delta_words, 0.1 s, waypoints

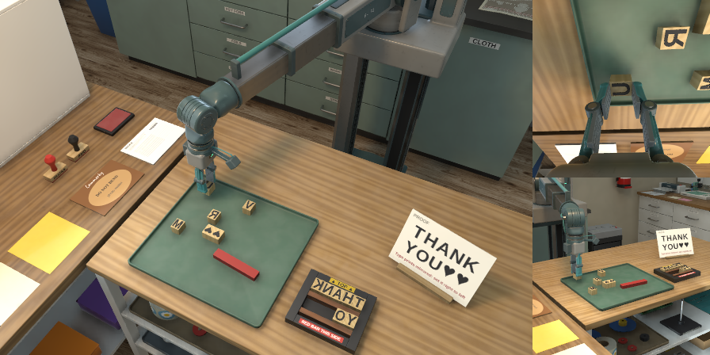R -159 944 859, 0 100 0, -47 0 -88, 29. Camera 997, 0 73 68, 100 0 0

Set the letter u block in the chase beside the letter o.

R right 22 up 16 near 28 tipaway 0 close 7
